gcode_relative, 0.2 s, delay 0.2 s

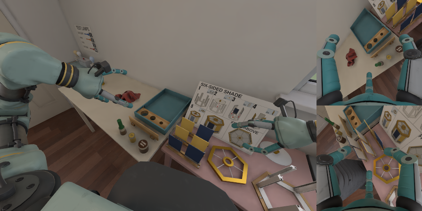R 429 -212 263, 29 64 -71, 18 -77 -61, 84, tips 0 -56 147, 41 24 147, -41 24 147. L 381 278 374, 66 -31 -68, -54 -83 -15, 142, tips 0 82 147, 71 -41 147, -71 -41 147. Base. Camera 104 26 607, 71 23 -66, 31 -95 0

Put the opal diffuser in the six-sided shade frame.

T1 G91 G1 X5.1 Y-18.4 Z-4.1 A-0.5 B7.2 C-9.4 S50.5
T1 M100 (thumb) 0.0 8.0 0.0
T1 M100 (index) -6.9 -3.5 0.1
T1 M100 (middle) 6.9 -3.5 0.1
